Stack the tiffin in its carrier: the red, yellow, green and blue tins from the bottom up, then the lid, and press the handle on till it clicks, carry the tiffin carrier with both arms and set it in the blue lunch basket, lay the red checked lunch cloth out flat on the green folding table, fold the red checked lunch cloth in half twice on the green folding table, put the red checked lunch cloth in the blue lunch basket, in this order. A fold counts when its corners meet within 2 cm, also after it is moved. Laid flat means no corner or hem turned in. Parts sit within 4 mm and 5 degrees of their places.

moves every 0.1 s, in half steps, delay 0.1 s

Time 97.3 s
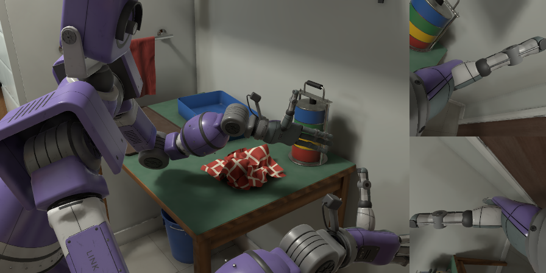C525 R577622414533515593589527464096t611486563i526636605m504646609r483639603e472629351 L568622491566515426431473433096t622497533i525363604m505353609r484371609e458645533

Rt509509480 Lr499494497 B498521527
Rt507509481 Lr499493496 B497525533
Rt505508480 Lr499493496 B497529539
Lr500495497 B496533543
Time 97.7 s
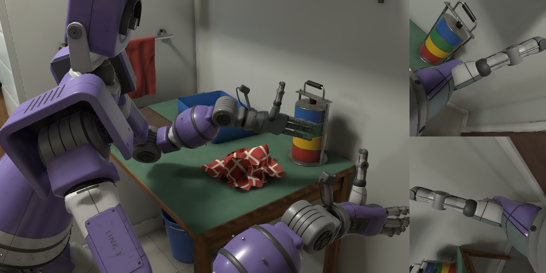C525 R577622438524515596592527472096t622501540i526636605m504646609r483639603e478629366 L562622514572515432437473427096t622497533i525362604m504353609r483362605e448645546

B496536547
Li500499499 B495537549
B495537551
Rt499497499 L499500498 B495536549
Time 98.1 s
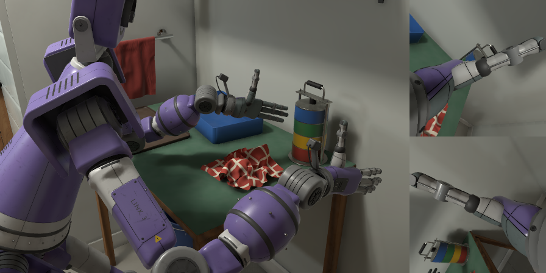C525 R575622471512515598595527484096t623503532i526636605m504646609r483639603e485629384 L550622544580515442447473420096t622497533i525362604m505353609r483360603e435645560

B496535548
B496533544
B497530539
B497525533
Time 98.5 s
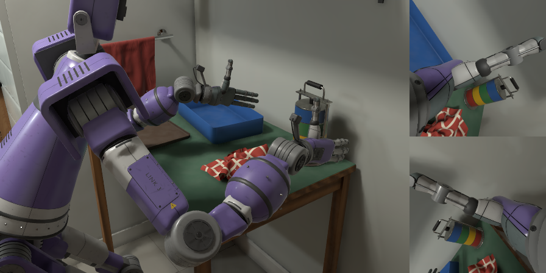C525 R566622509498515599596527498096t622501531i526636605m504646609r483639603e491629413 L531622578587515454459473413096t622497533i525362604m505353609r483360603e413645579

B498520527
B498514519
B499508511
hold
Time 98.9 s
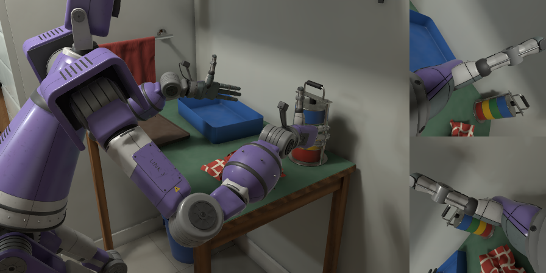C525 R561622524492515599596527504096t622501531i526636605m504646609r483639603e491629423 L522622591590515459464473411096t622497533i525362604m505353609r483360603e404645584

hold
hold
hold
hold
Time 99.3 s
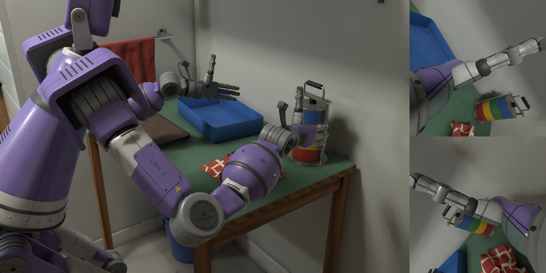C525 R561622524492515599596527504096t622501531i526637605m504646609r483639603e491629423 L522622590590515459464473411096t622497533i525362604m505353609r483360603e404645584

hold
hold
R509502508 L519502494500502500500
R519504518 L541504486
R533506532 L568508477500504500500
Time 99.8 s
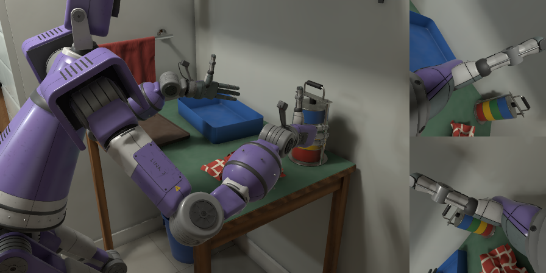C525 R562622525492515599596527504096t622501531i526637605m504646609r483639603e493629426 L524622590590515459463473411096t622497533i525362604m505353609r483360603e408645583

R546508540 L588508470500506500500
R554510549 L600508468500508500500
R558510553 L604510464500508500500
R559510555 L604512464500506500500e586472477
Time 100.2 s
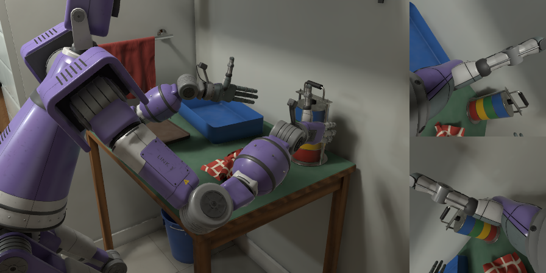C525 R570623533492515599596527504096t622501531i526637605m504646609r483639603e497629434 L540623585588515455460473413096t622497533i525362604m504353609r483360603e421644580

R560512556 L606510463500506500500e586460488
R556512552 L604510464500508500500e583450494
R550510544 L598510469500506500500e579450487
R538506534 L577508475500504500500
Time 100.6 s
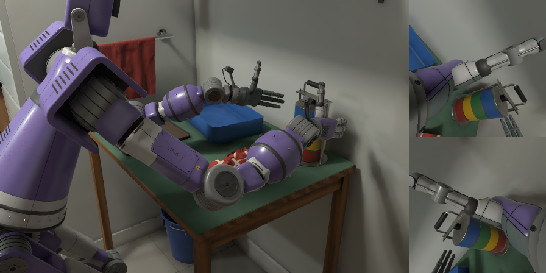C525 R583626545491515599596527504096t622501531i526637605m504646609r483639603e505625453 L564626576585515450454473415096t622497533i525362604m504353609r483360603e442633577

R527504522 L551506482500502500500
R512502511i500502498 L525502492
hold
hold
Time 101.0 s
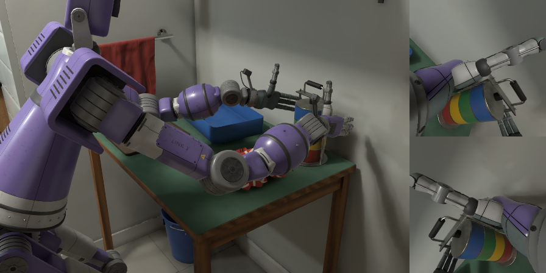C525 R588627549492515599596527504096t622501531i526637604m504646609r483639603e507623458 L573627573584514448453473416096t622497533i525362604m504353609r483360603e448630574

Ri500501499
hold
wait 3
L502502499
hold
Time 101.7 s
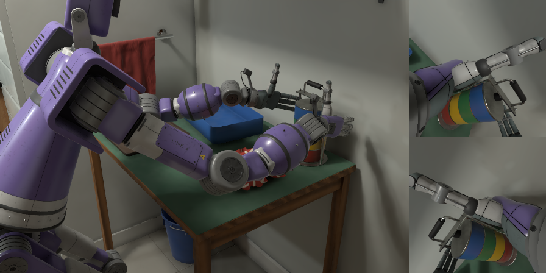C525 R588627549492515599596527504096t622501531i526639603m504646609r483639603e507623458 L573627573584514448453473416096t622497533i525362604m505353609r483360603e448630574

L502500499
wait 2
R503504519 L516504497
R505506539 L536508492
R506510561 L552510486
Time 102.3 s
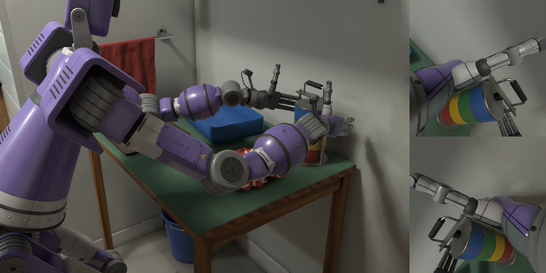C525 R588627551492515599596527504096t622501531i526639603m504646609r483639603e507622462 L576627572584514448453473416096t622497533i525362604m505353609r483360603e451628572

R505512570 L559512482
R497510566 L550508475e546454473
R490504549 L532504472e529466482
R487500533 L517500474
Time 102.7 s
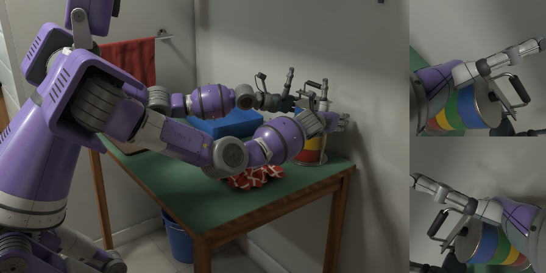C525 R589629563492515599596527504096t622501531i526639603m504646609r483639603e507620471 L585629569584514448453473416096t622497533i525362604m505353609r483360603e459621568

R487500522 L513500478
R489502518 L511502482
R487502522 L511500482e512484492
R483502529 L513500481500502500500e513482494
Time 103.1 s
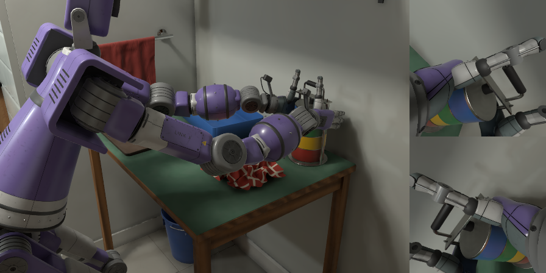C525 R587629567493515599596527503096t622501531i526639603m504646609r483639603e507619474 L589629565585514449454473416096t622497533i525362604m505353609r483360603e462617565

R481502533 L514498477e514480488
R481502533 L513498472e512486484
L512496471500502500500r499500499e512490484
R485496532 L513492472r499499497e511490485
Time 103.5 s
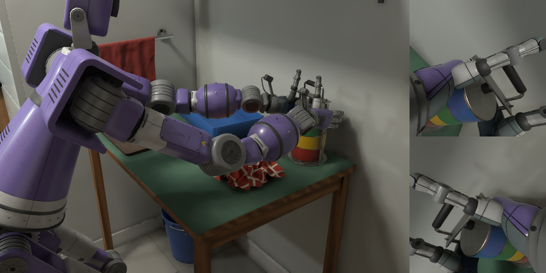C525 R586629568493514599596527503096t622501531i526639603m504646609r483639603e506620474 L589630565584515449453473416096t622497533i525362604m505353609r484360603e462615566

R485490532 L513484472e511488488
R485482532r500500501 L513476472e511486491
R485476529 L512470471r500500501e511484491
R485472529 L510466469r501501503e511482491
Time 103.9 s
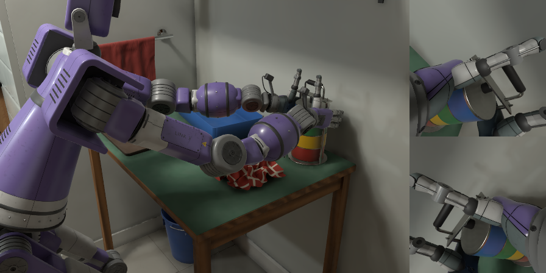C525 R586628568493514599596528503096t622501531i526639603m504646609r483640603e507620474 L589629565584515448454471416096t622497533i525362604m504353609r483359600e462615568

R483472529r500499502 L508468469r501506508e511482491
R483480529 L508476469r502507508e511486488
Rr501497502 L510480469e512488484
Rr500502497 Lr501502501
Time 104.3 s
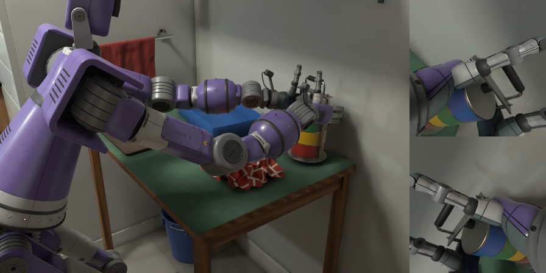C525 R586625569493514599596528503096t622501531i526639603m504646609r483640603e507619473 L589626565584514448453472416096t622498533i525362604m504353609r484364607e462613569

Rr500506492 Lr499493492
R484488527r500505493 L509480468
R478480533r500501497 L503472473503500500500r498493491
R471468539499496498500r501495504 L497460481503498500500r498495492e501492510
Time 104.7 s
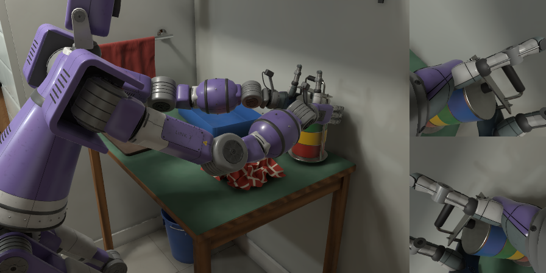C525 R586624569493514599596528503096t622501531i526639603m504646609r483644597e507619473 L589625565584514448453471416096t622498533i525362604m504353609r483358601e462614570

R460450548497494497500r501491509 L486442491504496499500r498499496e494492524
R453436552497492497500r500493509 L479430497504494499500r499502502e490494528
R445426559497490497500r500493509 L472424501504494499500i501498498r501508510
R441428560497490497500r500492508 L467428505504494502500i501494493r502506509
